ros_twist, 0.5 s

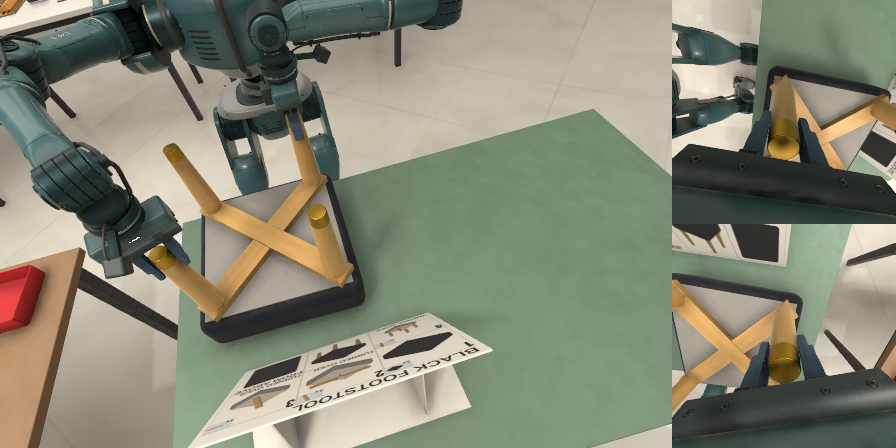R 596 -171 296, 1 0 -100, 40 -92 1, 34. L 333 87 296, 0 0 -100, 100 -2 0, 34. Base. Camera 927 110 752, -58 1 -81, 21 97 -14

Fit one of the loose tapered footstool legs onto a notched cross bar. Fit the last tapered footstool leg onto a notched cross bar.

right_twist: {linear: {x: 0.000, y: 0.000, z: 0.000}, angular: {x: 0.01, y: 0.02, z: -2.01}}
right_gripper: {position: 0.000}
left_twist: {linear: {x: 0.000, y: 0.000, z: 0.000}, angular: {x: 0.01, y: 0.00, z: -2.01}}
left_gripper: {position: 0.000}
cmd_vel: {linear: {x: 0.000, y: 0.000}, angular: {z: 0.000}}
